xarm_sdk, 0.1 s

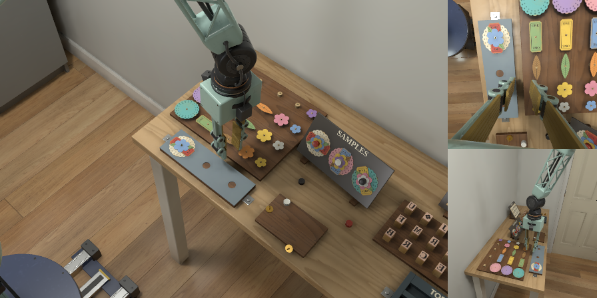R 681 -361 67, -1 2 -100, 98 -20 -1, 37. Base. Camera 75 -903 1185, 43 40 -81, 67 -74 -1
arm.set_servo_cartesian([680.6, -360.8, 67.0, -179.3, -0.9, 78.5])
arm.set_gripper_position(181)
base.move(0.0, 0.0, 0.0)

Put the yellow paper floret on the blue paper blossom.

arm.set_servo_cartesian([702.4, -404.2, 66.6, -179.9, -0.2, 74.9])
base.move(-0.2, -0.1, 0.0)
